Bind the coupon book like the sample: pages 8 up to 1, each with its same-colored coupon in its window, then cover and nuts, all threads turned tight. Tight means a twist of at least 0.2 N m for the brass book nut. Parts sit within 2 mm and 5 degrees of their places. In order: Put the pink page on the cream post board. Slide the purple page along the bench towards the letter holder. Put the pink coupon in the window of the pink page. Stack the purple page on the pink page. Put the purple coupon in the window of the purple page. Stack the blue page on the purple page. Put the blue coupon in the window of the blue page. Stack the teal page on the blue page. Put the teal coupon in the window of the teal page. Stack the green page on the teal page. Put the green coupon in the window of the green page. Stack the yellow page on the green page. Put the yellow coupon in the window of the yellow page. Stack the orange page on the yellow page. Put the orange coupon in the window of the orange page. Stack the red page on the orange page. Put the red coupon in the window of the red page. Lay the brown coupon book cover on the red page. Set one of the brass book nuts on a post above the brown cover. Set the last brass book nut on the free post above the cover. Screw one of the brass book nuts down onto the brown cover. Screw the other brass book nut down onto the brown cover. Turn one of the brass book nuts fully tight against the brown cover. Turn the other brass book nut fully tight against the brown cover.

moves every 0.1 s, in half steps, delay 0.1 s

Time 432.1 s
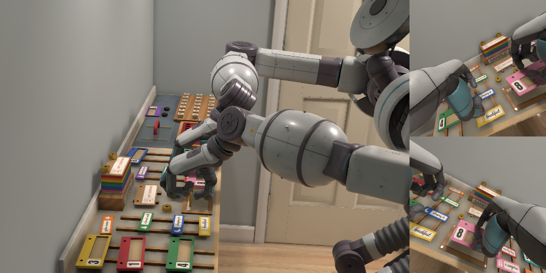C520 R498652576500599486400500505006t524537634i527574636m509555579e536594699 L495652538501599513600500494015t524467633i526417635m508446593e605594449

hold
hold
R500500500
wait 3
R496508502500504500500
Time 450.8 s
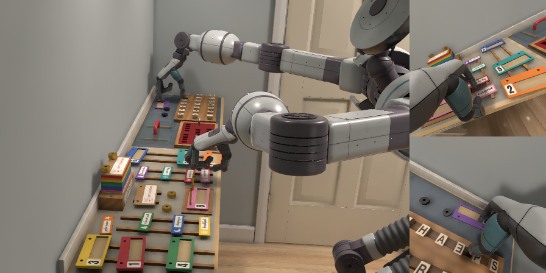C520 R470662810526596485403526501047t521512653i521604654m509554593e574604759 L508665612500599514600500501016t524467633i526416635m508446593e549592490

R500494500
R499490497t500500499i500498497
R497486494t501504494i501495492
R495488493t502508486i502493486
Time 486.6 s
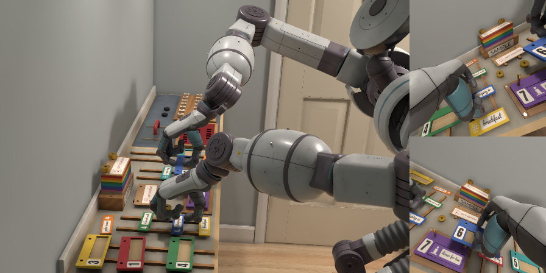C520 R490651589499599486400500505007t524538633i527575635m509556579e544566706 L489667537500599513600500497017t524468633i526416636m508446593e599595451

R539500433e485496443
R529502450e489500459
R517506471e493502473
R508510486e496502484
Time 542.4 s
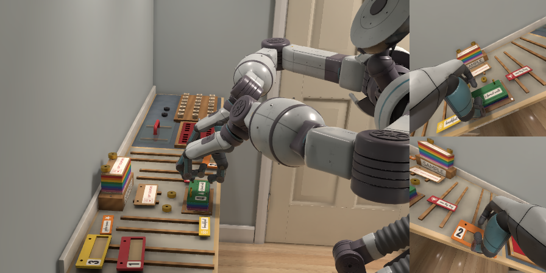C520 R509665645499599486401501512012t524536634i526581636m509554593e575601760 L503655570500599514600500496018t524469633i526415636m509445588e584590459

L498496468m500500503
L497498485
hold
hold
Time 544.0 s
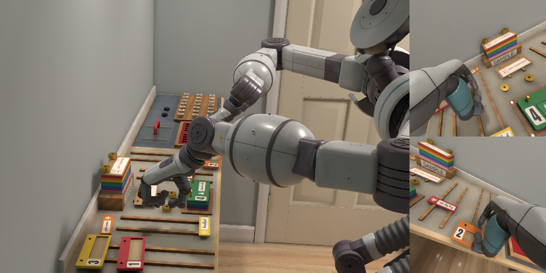C520 R509665645499599486401500512012t524536634i526581636m509554593e575600760 L478659537504599514600496496007t524462633i527424636m509445593e591592455

L430518425499496497500t500499500i500500499m499500500
L429518427499498497500t500499500
L431516428i500499500m500500501
L436516431
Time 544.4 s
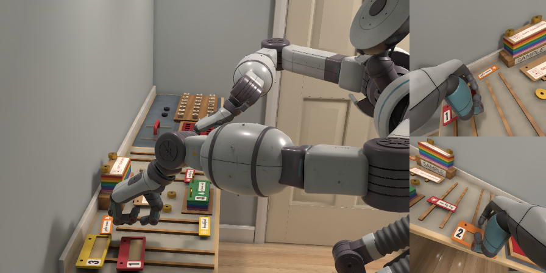C520 R509665645499599486401500512012t524536634i526581636m509554593e575600760 L461664518508599514600493498005t524460633i527425635m508445593e584592458

L448514442
L462510457e480512511
L474506473
L485504482
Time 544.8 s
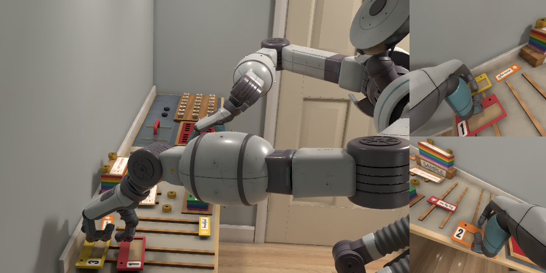C520 R509664645499599486401500512012t524536634i526581636m509554593e575600760 L451666507508599514600493498004t524460633i527424635m509445593e580594461

L493502492
L498500499500500500500
hold
L500500500
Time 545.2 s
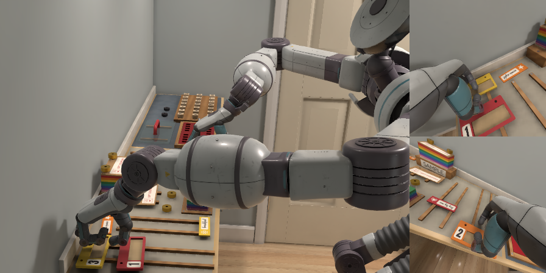C520 R509665645499599486401500512012t524536634i526581636m509554593e575600760 L449667505507599514600493498004t524460633i527424635m509445593e580594461

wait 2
L502508501
L504514500
L503516499
L504512500
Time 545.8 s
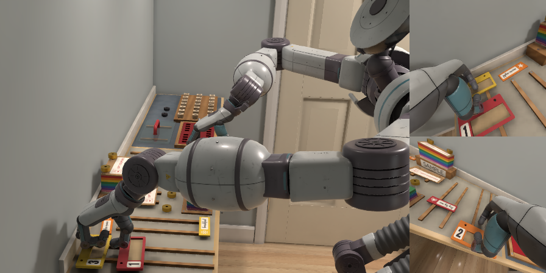C520 R509665645499599486401500512012t524536634i526581636m509554593e575600760 L450669505507599514600493498004t524460633i527424635m509445593e580594461

L525508501
L547502499
L552500498
L540498498
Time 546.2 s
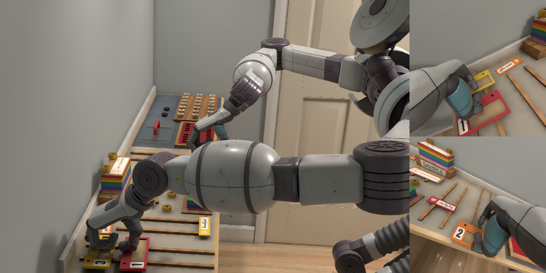C520 R509665645499599486401500512012t524536634i526581636m509554593e575600760 L456670505507599514600493498004t524459633i527424635m509445593e584594459

L512490500
L484482500500500500500t500502500i500498500
L460484502500500504500t500505500i499495500
L445494498501498510500t500505500e472506516
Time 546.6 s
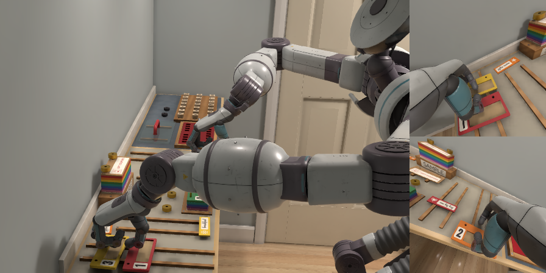C520 R509665645499599486401500512012t524536634i526581636m509554593e575600760 L457667505506599514600494498006t524460633i527423635m509445593e587594457

L452500500501498510500e479510513
L470502499499500506500
L484498500
hold
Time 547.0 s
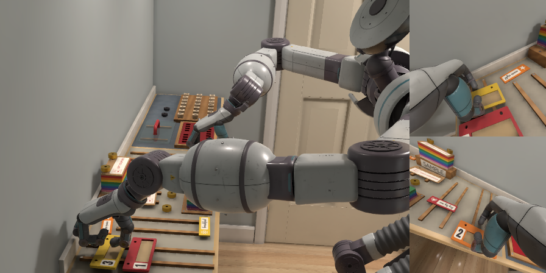C520 R509665645499599486401500512012t524536634i526581636m509554593e575600760 L448667505501599514600499498012t524464633i526419635m509445593e581595460

hold
hold
hold
hold
L500500500501504498500
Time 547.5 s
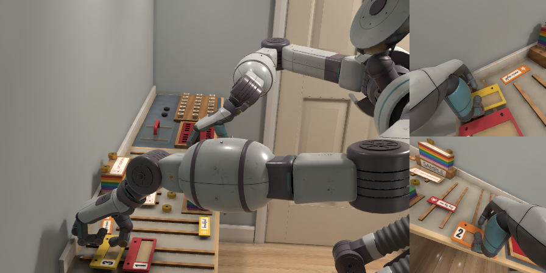C520 R509665645499599486401500512012t524536634i526581636m509554593e575600760 L448667505501599514600500498012t524464633i526419635m509445593e581595460

L498498499502508497500
L497502498503512495500
L498506499501512494500
L500510500500508496500
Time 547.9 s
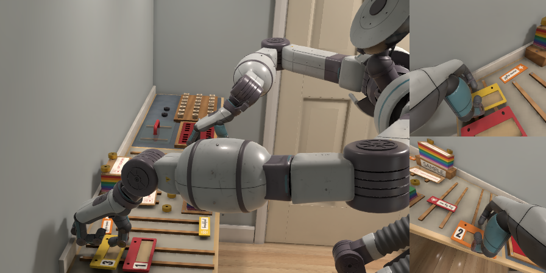C520 R509665645499599486401500512012t524536634i526581636m509554593e575600760 L448667505504599515600497492012t524464633i526419635m509445593e580595461

L501510503
L501506503500502500500
hold
hold
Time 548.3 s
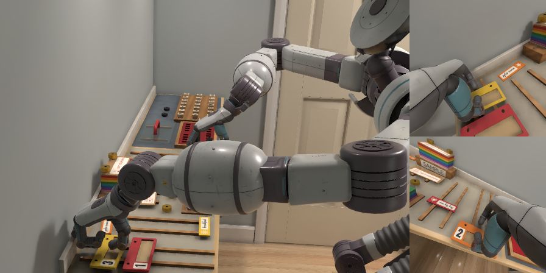C520 R509665645499599486401500512012t524536634i526581636m509554593e575600760 L448669505506599514599496489012t524464633i526419635m509445593e579595462

hold
L500502500
L500504500
L500506500
L500506500
hold
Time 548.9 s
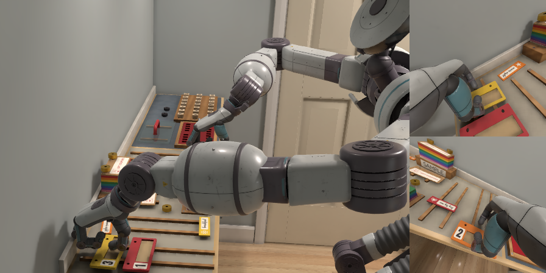C520 R509665645499599486401500512012t524536634i526581636m509554593e575600760 L448670505506599514599496489012t524464633i526419635m509445593e579596462

L500500500
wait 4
Li500499500
Lt500499500i500501500
Lt500495500i501504500
hold
Li501505500
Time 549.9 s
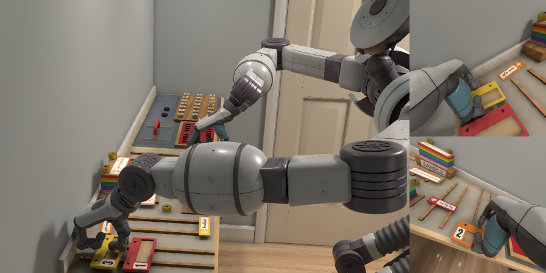C520 R509665645499599486401500512012t524536634i526581636m509554593e575600760 L448670505506599514599496489008t524462633i526421635m509445593e579596462

Lt500498500i500505500
hold
Lt500498500i500505500
Lt500497500i501505500
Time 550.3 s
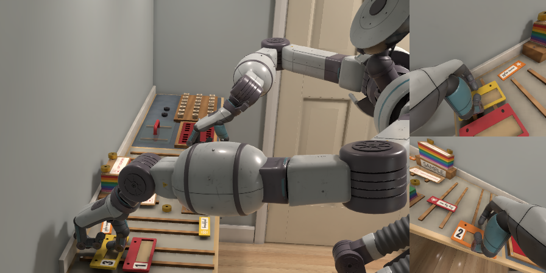C520 R509665645499599486401500512012t524536634i526581636m509554593e575600760 L448670505506599514599496489003t524459633i527426635m509445593e579596462

Lt500497500
L500490500t500496500i501505500
L502476501t500496500i500505500
L503472499t500496500
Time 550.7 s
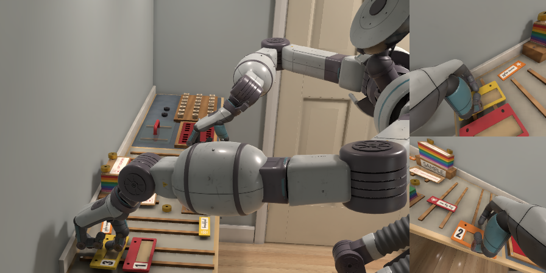C520 R509665645499599486401500512012t524536634i526581636m509554593e575600760 L448669505506599514599496489000t524456633i528431635m509445593e579595462

L503478499t500496500i500502500
L500488500t500496500
Lt500500499
Lt500498499i500503499m500500498
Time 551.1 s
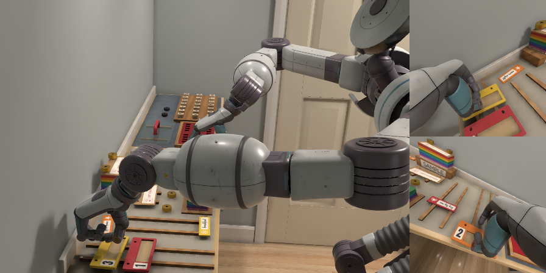C520 R509665645499599486401500512012t524536634i526581636m509554593e575600760 L448664505506599514599496489000t524452634i528434636m509445593e580594461

Lm500501496
Lt500498499
Lm500500496
Lt500498499m500500496
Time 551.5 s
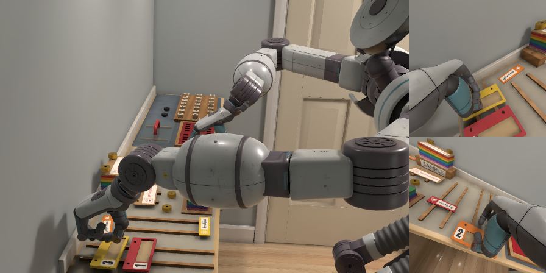C520 R509665645499599486401500512012t524536634i526581636m509554593e575600760 L448664505506599515599496489000t524452633i528436636m509446590e580594461

hold
L500498500m500500498
L501482498t500501499i500498499m500499500
L501460498t500508501i499489500m500500503
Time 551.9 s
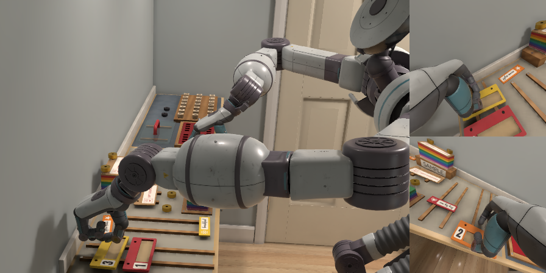C520 R509665645499599486401500512012t524536634i526581636m509554593e575600760 L448664505506599515599496489000t524452633i528436636m509446586e580594461

L503438495t500514501i498483500m500501505
L507424488499498502500t500515502i498483500m500501505
L518434464498496503500t500510501m500500504
L531454439500494504500t500504499e550498469
